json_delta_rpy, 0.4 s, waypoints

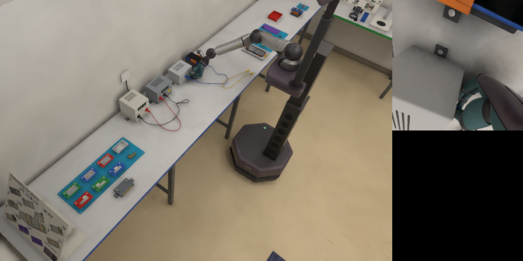R 662 290 49, 28 95 -10, -7 -8 -99, 1, tips 13 41 123, 24 56 125, 6 57 125, -10 43 56, -22 42 51. Base. Camera -262 1720 1612, 30 -53 -79, -82 -57 8

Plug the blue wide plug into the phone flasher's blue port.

{"arm": {"position": {"x": -1.9, "y": -0.4, "z": -0.1}, "rotation": {"roll": 0.0, "pitch": 0.1, "yaw": 0.5}, "grip": 0.02, "thumb": {"thumb_x": -0.1, "thumb_y": -2.4, "thumb_z": 0.1}, "index": {"index_x": -0.6, "index_y": 2.5, "index_z": 0.2}, "middle": {"middle_x": -0.3, "middle_y": 2.2, "middle_z": 0.1}, "ring": {"ring_x": -0.1, "ring_y": 0.2, "ring_z": -0.3}, "little": {"little_x": 0.5, "little_y": -0.4, "little_z": -0.1}}, "base": {"forward": -0.2, "left": 0.0, "turn_left": 0.0}}
